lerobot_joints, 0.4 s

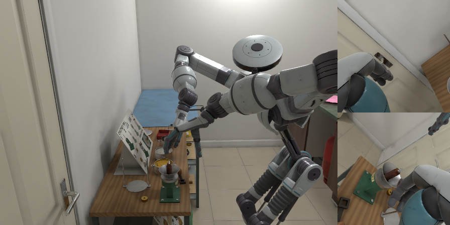R joints 148 40 -120 134 60 -43 35, 573 -2 1018, 31 -13 -94, 36 93 -1, 38, tips 21 29 153, 34 87 155, 9 87 154. L joints 18 125 13 142 -126 52 -100, 586 305 1112, 22 18 -96, -98 8 -21, 119, tips 21 14 152, 30 -130 154, 6 -130 154. Torso joints 419. Base. Camera 791 1395 1683, -13 -93 -33, -99 15 -3
{"right_j1.pos": 148.2, "right_j2.pos": 40.3, "right_j3.pos": -119.5, "right_j4.pos": 134.5, "right_j5.pos": 59.9, "right_j6.pos": -43.0, "right_j7.pos": 34.9, "right_grip.pos": 32, "right_thumb_x.pos": 20.8, "right_thumb_y.pos": 28.7, "right_thumb_z.pos": 152.9, "right_index_x.pos": 34.0, "right_index_y.pos": 86.6, "right_index_z.pos": 154.5, "right_middle_x.pos": 9.1, "right_middle_y.pos": 87.2, "right_middle_z.pos": 154.4, "left_j1.pos": 17.9, "left_j2.pos": 124.6, "left_j3.pos": 13.1, "left_j4.pos": 141.8, "left_j5.pos": -125.7, "left_j6.pos": 52.4, "left_j7.pos": -100.4, "left_grip.pos": 100, "left_thumb_x.pos": 21.4, "left_thumb_y.pos": 13.5, "left_thumb_z.pos": 151.9, "left_index_x.pos": 29.9, "left_index_y.pos": -129.6, "left_index_z.pos": 153.6, "left_middle_x.pos": 5.8, "left_middle_y.pos": -130.1, "left_middle_z.pos": 154.5, "t1.pos": 418.6, "forward.pos": 0.0, "left.pos": 0.0, "turn_left.pos": 0.0}

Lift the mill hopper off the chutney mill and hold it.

{"right_j1.pos": 148.2, "right_j2.pos": 41.7, "right_j3.pos": -117.0, "right_j4.pos": 132.2, "right_j5.pos": 67.8, "right_j6.pos": -41.1, "right_j7.pos": 24.5, "right_grip.pos": 32, "right_thumb_x.pos": 21.1, "right_thumb_y.pos": 28.9, "right_thumb_z.pos": 152.8, "right_index_x.pos": 34.0, "right_index_y.pos": 86.6, "right_index_z.pos": 154.5, "right_middle_x.pos": 9.1, "right_middle_y.pos": 86.7, "right_middle_z.pos": 154.5, "left_j1.pos": 0.8, "left_j2.pos": 136.1, "left_j3.pos": 26.5, "left_j4.pos": 136.8, "left_j5.pos": -123.7, "left_j6.pos": 48.4, "left_j7.pos": -102.9, "left_grip.pos": 100, "left_thumb_x.pos": 21.3, "left_thumb_y.pos": 13.5, "left_thumb_z.pos": 151.9, "left_index_x.pos": 29.9, "left_index_y.pos": -129.5, "left_index_z.pos": 153.6, "left_middle_x.pos": 5.8, "left_middle_y.pos": -130.0, "left_middle_z.pos": 154.5, "t1.pos": 417.8, "forward.pos": 0.0, "left.pos": 0.1, "turn_left.pos": 0.0}
